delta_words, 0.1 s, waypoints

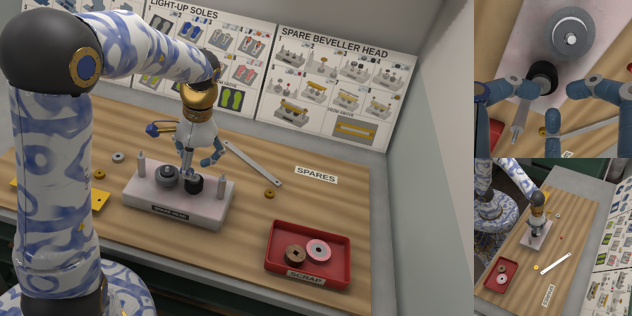R -23 602 611, 0 100 0, 25 0 97, 30, tips 0 -23 132, 21 12 132, -19 11 132. Base. Camera 721, 9 67 73, 99 -13 0

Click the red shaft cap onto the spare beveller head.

R left 4 away 18 tipaway 0 close 4t500502499i496497498m504498498 B500500500
